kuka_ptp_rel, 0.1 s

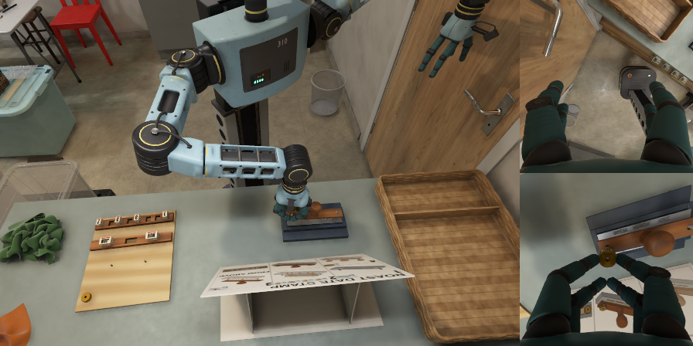R joints 93 44 -105 107 -92 78 -162, 449 -160 112, 0 -1 -100, 71 71 -1, 20, tips 19 -16 131, 19 20 131, -19 8 128, -19 -7 128. L joints -4 115 18 101 118 -97 108, 403 412 347, 0 0 -100, 0 -100 0, 112, tips 19 66 131, 19 -66 131, -19 -66 131, -19 66 131. Torso joints 728. Base. Camera 775 -439 863, -53 30 -80, 55 84 -5

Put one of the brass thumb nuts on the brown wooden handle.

R: PTP_REL {A1 0.02, A2 -0.23, A3 -0.23, A4 -0.19, A5 0.00, A6 -0.22, A7 0.04}
R: GRIP(4.8)
